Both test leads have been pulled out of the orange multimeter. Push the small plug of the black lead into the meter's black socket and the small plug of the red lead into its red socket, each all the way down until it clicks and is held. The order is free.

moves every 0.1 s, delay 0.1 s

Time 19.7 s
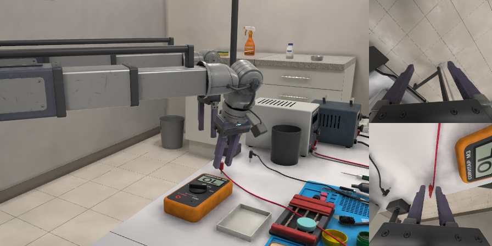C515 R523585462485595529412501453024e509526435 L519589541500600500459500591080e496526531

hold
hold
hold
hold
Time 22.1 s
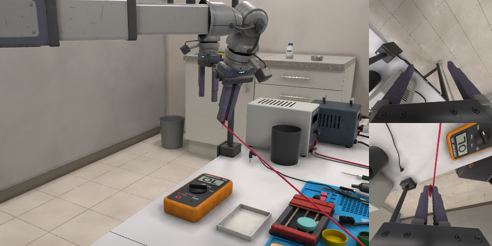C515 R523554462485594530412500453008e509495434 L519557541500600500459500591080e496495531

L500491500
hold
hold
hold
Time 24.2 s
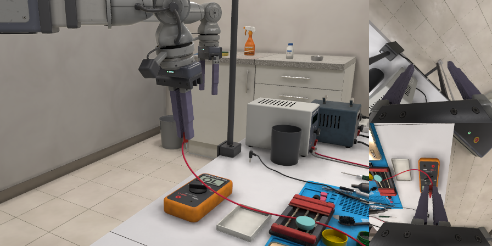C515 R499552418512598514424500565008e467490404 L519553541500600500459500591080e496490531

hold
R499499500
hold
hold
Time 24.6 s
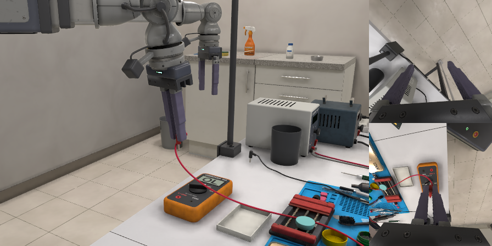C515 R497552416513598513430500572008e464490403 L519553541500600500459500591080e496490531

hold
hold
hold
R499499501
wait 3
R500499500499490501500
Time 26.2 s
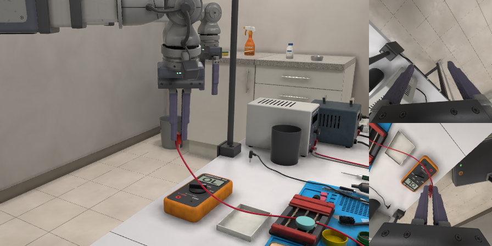C515 R496552417496599516401499483008e473490402 L519553541500600500459500591080e496490531

R499498500502480500500
R499498500501490500500
R499499500
hold
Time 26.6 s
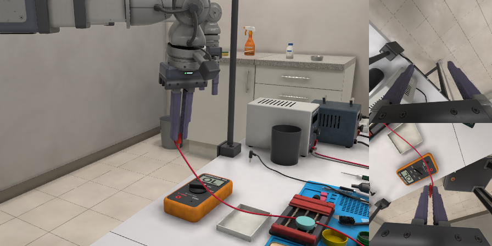C515 R496552417492598517409500459008e477490402 L519553541500600500459500591080e496490531

hold
R500501500 L499501500
R500508500e500509500 L499508500e500509500
R499517500e499517500 L499516500e500517500
R499525500e499523501 L500525500e500523500
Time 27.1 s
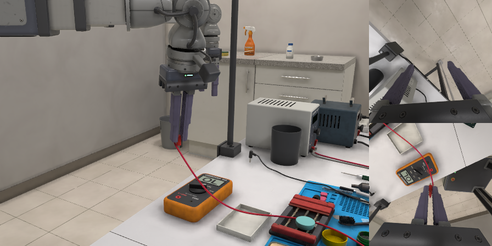C515 R496554417492598517409500459008e477491402 L519555541500600500459500591080e496491531

R499529500e498525501 L500529500e500525500
R500530500e499525501 L500530500e500525500
R500529500e499524501 L499529500e500524500
R500527500e500524500 L499527500e500524500
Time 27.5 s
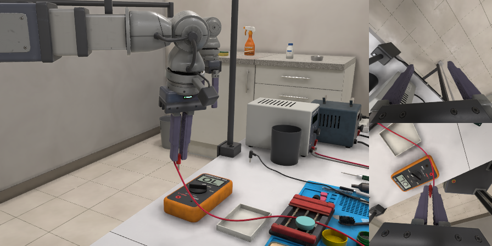C515 R496564417492598517409500460008e476501402 L519565541500600500459500591080e496501531

R499521500e500523498 L499522500e500523500
R499512500 L500512500
hold
hold
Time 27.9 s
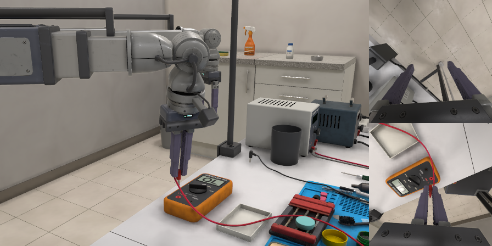C515 R496571417492598517409500460008e476509402 L519572541500600500459500591080e496509531

hold
hold
R499499499
R499499498
hold
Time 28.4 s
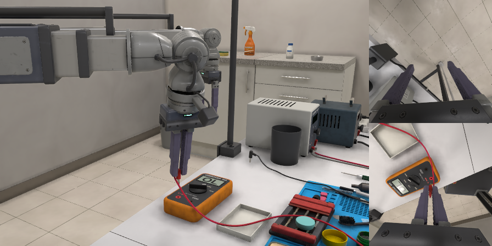C515 R496571417492598517409500460008e476509402 L519572541500600500459500591080e496509531

hold
hold
R499501500 L499501500
R499508500e499509500 L499508500e500509500
R499515500e499516500 L500515500e500516500
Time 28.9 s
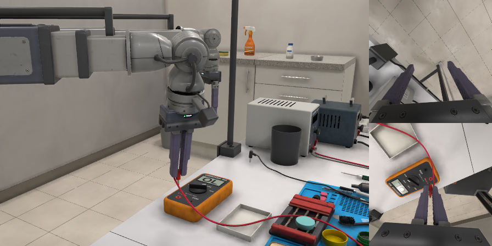C515 R496571416492598517409500460008e476509402 L519572541500600500459500591080e496509531

R500519500e500520500 L500519500e500520500
R500515500e500516500 L500515500e500516500
Re500509500
hold
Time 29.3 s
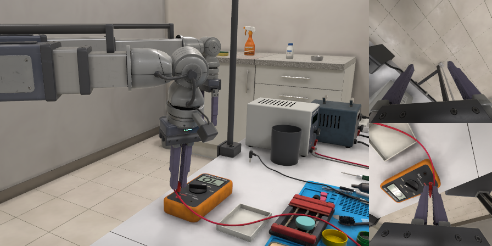C515 R496578416492598517409499460008e476516402 L519579541500600500459500591080e496516531

hold
hold
hold
R499502500e499503500 L499502500e500503500
R499507500e499508500 L499507500e500508500
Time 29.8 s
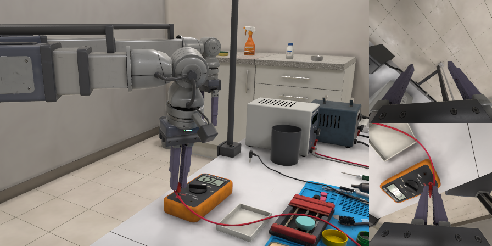C515 R496578416492598517409500460008e476516402 L519579541500600500459500591080e496516531

R500512500e500513500 L500512500e500513500
R500511500e500512500 L500511500e500512500
hold
hold
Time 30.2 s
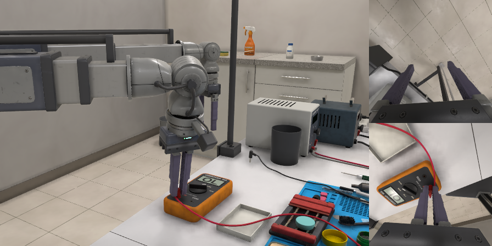C515 R496581416492598518409500460009e476520402 L519583541500600500459500591080e496520531

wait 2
R500498500 L500498500
R500496500 L500496500
hold
R499497500
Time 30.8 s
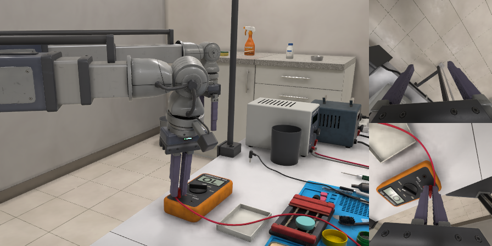C515 R496581416492598517409499460008e476520402 L519583541500600500459500591080e496520531

hold
hold
L500499499
R499500499 L500500499
R499501500 L500501500
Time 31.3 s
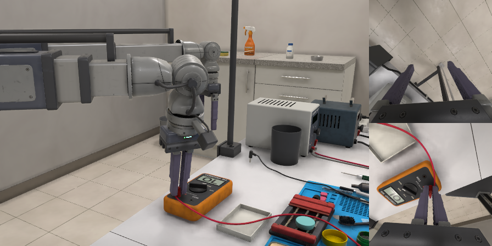C515 R496581416492598517409499460008e476519402 L519582541500600500459500591080e496519531

hold
R500499500
hold
hold
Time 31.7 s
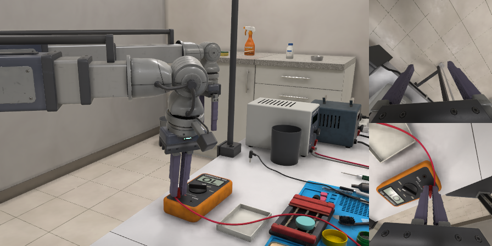C515 R496582416492598517409499459008e476520402 L519583541500600500459500591080e496520531

hold
R500499500500500499510
hold
hold
hold
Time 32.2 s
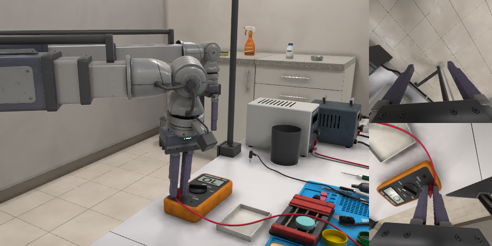C515 R496582416492598517409500459015e476520402 L519583541500600500459500591080e496520531

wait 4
R499497500 L499497500
R499491500e501492500 L499491500e500492500
R499483500e501484500 L500483500e500484500
R500476500e501478499 L500476500e500478500
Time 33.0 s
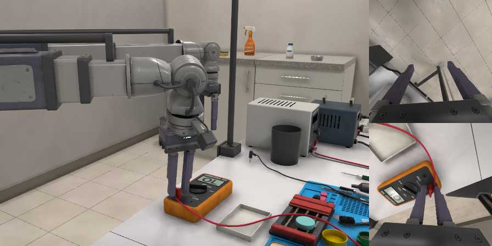C515 R496581416492598517409500459018e476519402 L519582541500600500459500591080e496519531

R500474500e501476499 L500474499e500476500
R500477500e501478500 L499477499e499478500
R499485500e501486500 L499485500e500486500
hold
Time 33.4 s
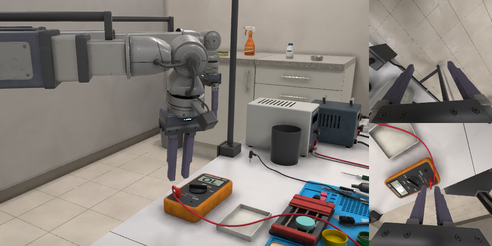C515 R496572416492598517409500459018e476510402 L519573541500600500459500591080e496510531

hold
hold
L500499500
hold
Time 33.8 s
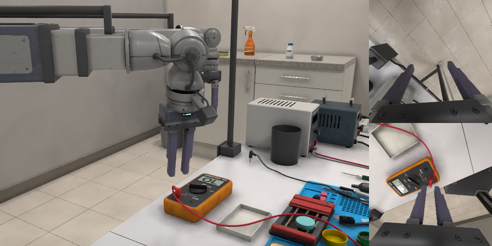C515 R496570416492598517409500459018e476509402 L519571541500600500459500591080e496509531

R501499501500501500512
R507499509499508501500
R514499519497517502500
R522500531496528502500
R528500538495536502500
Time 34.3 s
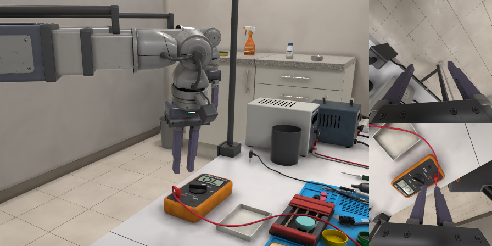C515 R500571421493598516403498474018e478509405 L519571541500600500459500591080e496509531

R531500542495540502500
R532500543496542502500
R532499543497543501500
R532499543498544500500
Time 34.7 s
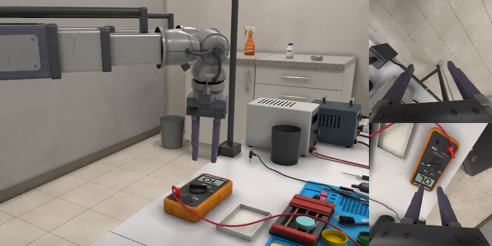C515 R512571438498599512404495528030e488509421 L519572541500600500460500591080e496509531

R532499543499545499500
R532498543501545499500
R532498544502546499500
R532498543502545499500
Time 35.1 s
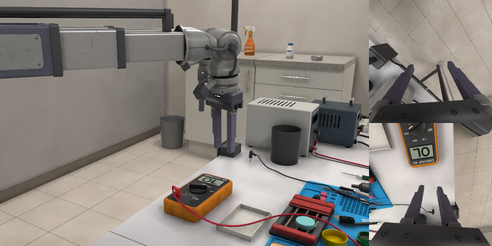C515 R525571455506599509438496578030e497509437 L519572541500600500459500591080e496509531

R532498544503545499500
R531497543504545498500
R529497540505543498500
R525497534505537498500
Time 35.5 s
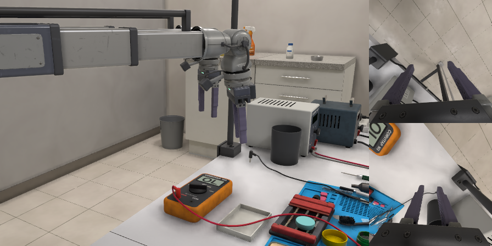C515 R538571473513599508494493600030e507509454 L519572541500600500459500591080e496509531

R520497526505528499500
R512498516504519499500
R506498508502510499500
hold
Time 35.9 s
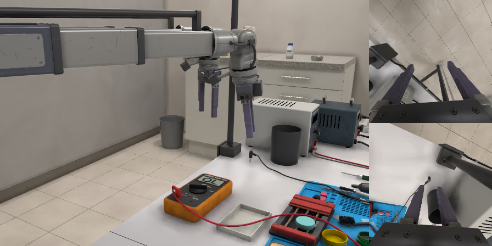C515 R545570482517598508529487595030e513509464 L519572541500600500459500591080e496509531

R499498500500500500500
hold
hold
R500501499 L499501499
R500507500e501508500 L499507499e500508500
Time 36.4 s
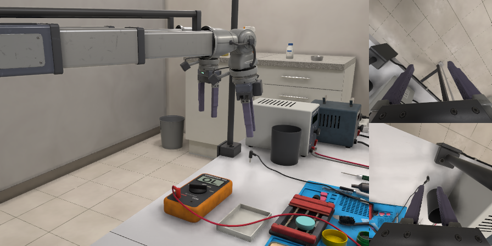C515 R545570483517598508530487594030e513509465 L519572541500600500459500591080e496509531

R500516500e501517500 L500516499e500517500
R499524500e501523500 L500524500e500523500
R499528499e501525500 L500528500e500525500
R499528499e501525500 L499528500e500525500
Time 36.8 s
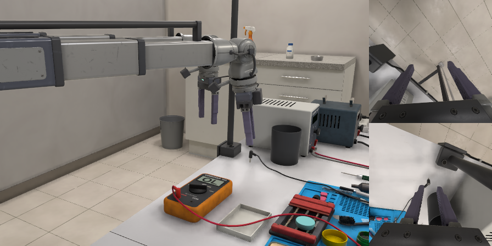C515 R545577483517598508530487594030e513514465 L519578541500600500459500591080e496514531

R500525500e500524500 L499525500e500524500
R500518500e499519499 L499518500e500519500
hold
hold
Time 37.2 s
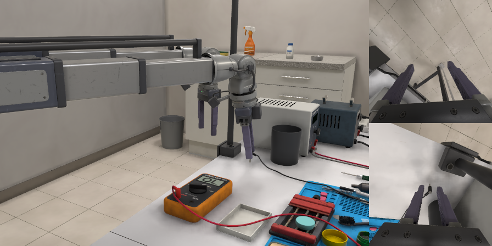C515 R545586483517598508530487594030e513524465 L519587541500600500459500591080e496524531

hold
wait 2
R499499500500500500470
hold
hold
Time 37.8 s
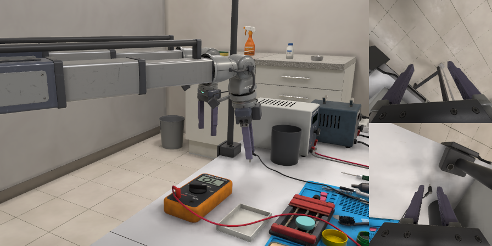C515 R545586483517598508530487594030e513524465 L519587541500600500459500591080e496524531

hold
hold
hold
hold
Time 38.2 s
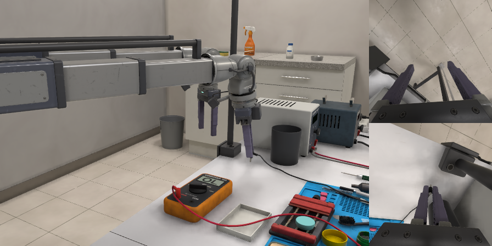C515 R545586483517598508530487594009e513524465 L519587541500600500459500591080e496524531

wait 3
R499498499 L500498499
R499494499e500495499 L500494499e500495500
R500487500e500488499 L499487499e500488500
R500479500e500481500 L499479500e499481500
R499472500e499477499 L499472500e500477500
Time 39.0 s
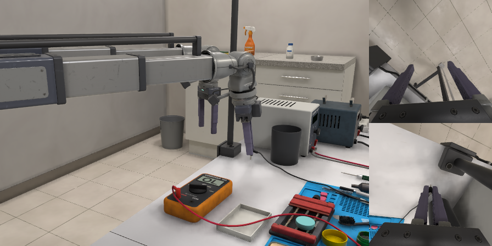C515 R545583483517598508530487594008e513523465 L519584541500600500459500591080e496523531

R499467499e496476498 L500468500e500476500
R499468500e497476498 L499468500e500476500
R500468500e498476499 L499467500e500476500
R499468500e499476499 L499467500e500476500
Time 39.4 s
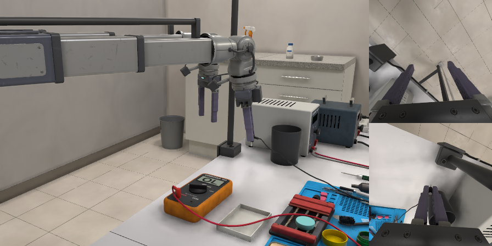C515 R545573483518598508530487594008e512513465 L519574541500600500459500591080e496513531

R499468499e499476499 L500467499e500476500
R499468499e499476499 L500468499e500476500
R500468500e500476500 L500468499e500476500
R500469500e500476500 L499468500e500476500
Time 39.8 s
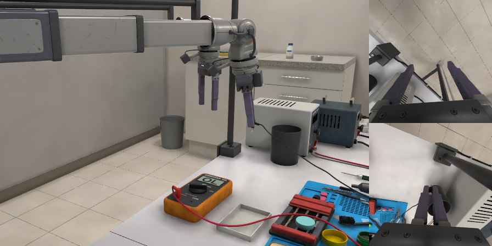C515 R545563483518598508530487594008e512503465 L519564541500600500459500591080e496503531

R499471500e500476500 L499470500e500476500
R499475499e502476501 L499475500e500476500
R499483499e501484500 L499483500e500484500
hold
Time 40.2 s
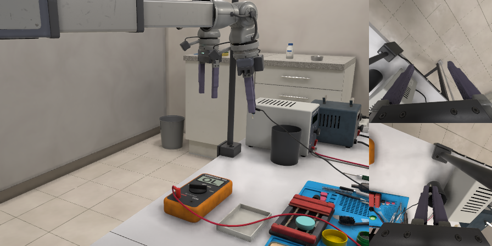C515 R545555483517598508530487594008e513493465 L519556541500600500459500591080e496493531

hold
hold
L500499499
hold
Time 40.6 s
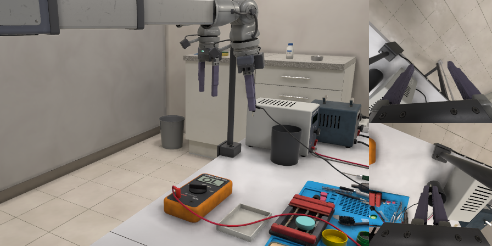C515 R545553483517598508530487594008e513491465 L519554541500600500459500591080e496491531

R499498499
R494498491500498499500
R488498481499496499500
R479498468499494499500
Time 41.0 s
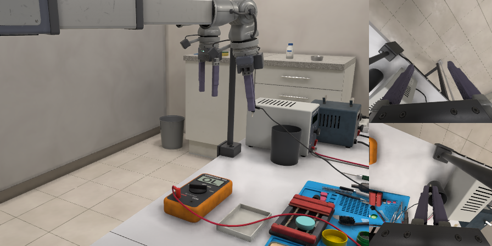C515 R544553481517598508529487595008e512491464 L519554541500600500459500591080e496491531

R474498458498492499500
R471498453498492498500
R470498452497492498500
R471498453497492498500
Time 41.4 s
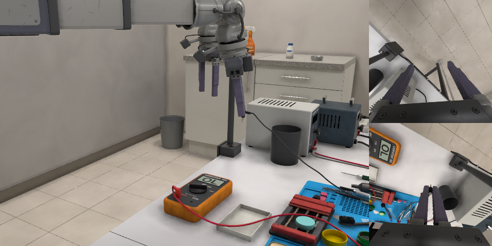C515 R534553465519598508519489598008e502491450 L519554541500600500459500591080e496491531

R471499453497492499500
R471499452497492499500
R471499453497493499500
R471498453497493498500
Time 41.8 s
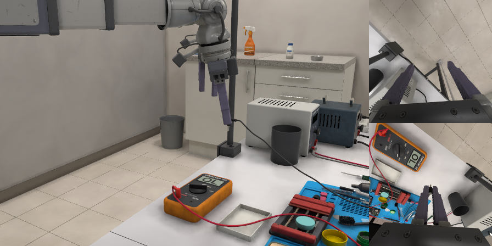C515 R523553446520598506507492599008e489491434 L519554541500600500459500591080e496491531

R471498453497493498500
R471498453497494498500
R471499454496495499500
R473499457496496499500
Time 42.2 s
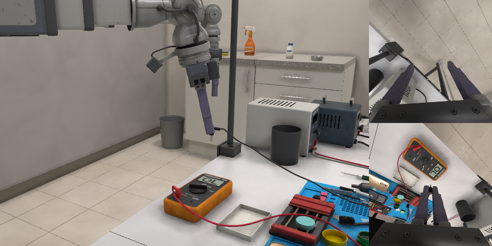C515 R511553427522597504498496600008e475491418 L519554541500600500459500591080e496491531

R476499461497496499500
R481499470498497499500
R487499481498498500500
R494499490
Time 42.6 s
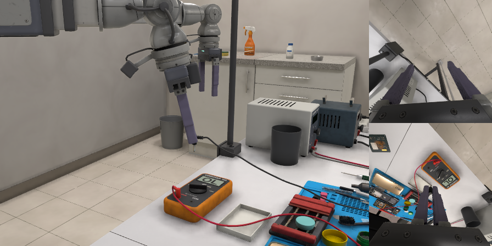C515 R503552413523597502493499600008e464491407 L519554541500600500459500591080e496491531

hold
hold
hold
hold
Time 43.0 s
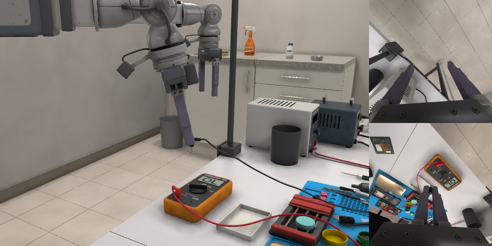C515 R502552411523597501493500600008e463491405 L519554541500600500459500591080e496491531

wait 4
R499500500
R499504500e499505499 L499504500e500505500
R499512500e499514499 L499513500e500514500
R500522500e500521499 L499522500e500521500
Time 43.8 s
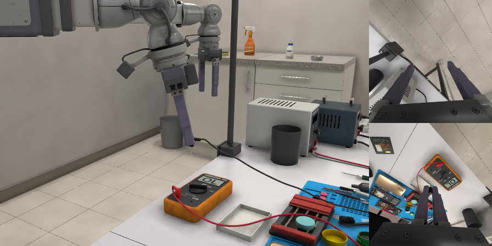C515 R502553411523597501493500600008e463492405 L519555541500600500459500591080e496492531

R500528500e502524500 L500528500e500524500
R500530500e503525500 L500530500e500525500
R499530500e502524500 L500530500e500524500
R499529500e501524499 L500530500e500524500
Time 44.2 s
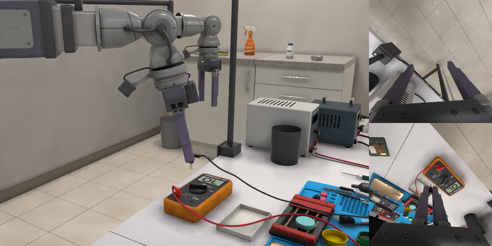C515 R502562411522598501493500600008e464501405 L519564541500600500459500591080e496501531

R499525500e498524499 L500526500e500524500
R500518500e497520499 L499519500e500520500
hold
hold
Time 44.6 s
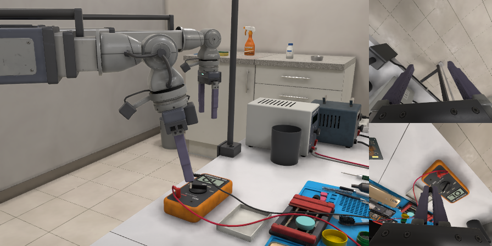C515 R502571411522597501493500600008e463511405 L519573541500600500459500591080e496511531

hold
hold
R500499500 L500499500
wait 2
R500501500 L500501500
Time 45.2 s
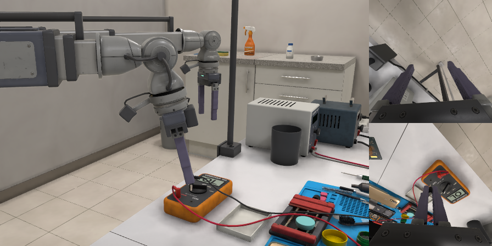C515 R502572411523597501493500600008e463511405 L519574541500600500459500591080e496511531

R500507500e500508499 L500507500e500508500
R500515500e500516499 L500515500e500516500
R499518500e499519499 L499518500e499519500
R499514500e499515499 L499514500e499515500
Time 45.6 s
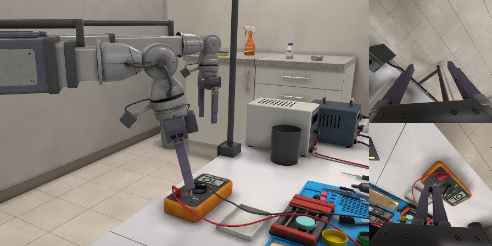C515 R502576411523597501493500600008e463514405 L519578541500600500459500591080e496514531

hold
hold
hold
R500500500 L500500500
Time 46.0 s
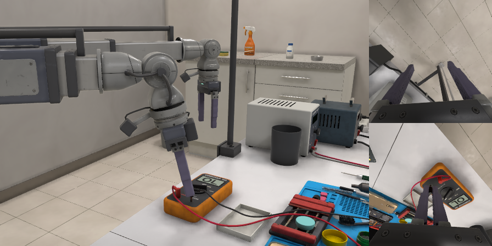C515 R502579411523597501493500600008e463518405 L519580541500600500459500591080e496518531

R500505500e500506499 L500505500e500506500
R500510500e500511499 L500510500e500511500
R500512500e499513499 L500512499e500513500
hold
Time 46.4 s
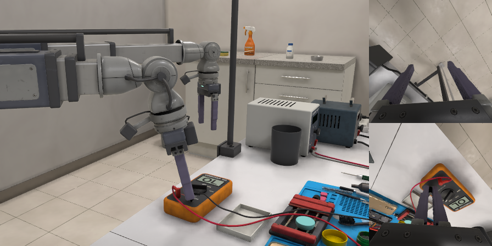C515 R502581411523597501493500600008e463520405 L519583541500600500459500591080e496520531

hold
L500500500
hold
hold
L500499500
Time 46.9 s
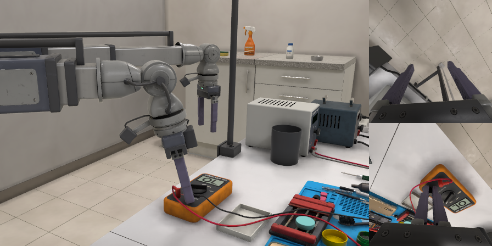C515 R502582411524597501493500600008e463521405 L519584541500600500459500591080e496521531

R500498500 L501497500
R500496500 L501496500
L500496500
hold
hold
